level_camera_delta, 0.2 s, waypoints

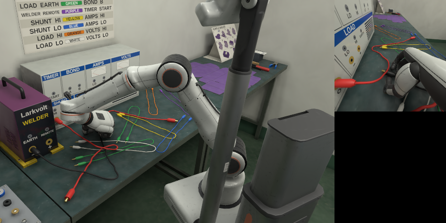R -276 717 1053, -27 88 40, 84 1 55, 17, tips 24 40 155, 24 93 156, 9 61 106, -14 57 94, -30 56 84. Base. Camera 717, 4 49 87, 100 -8 0

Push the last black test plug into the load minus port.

R500501500500500500499t500502500i500499500m500500500r500500500l500500499 B500500500
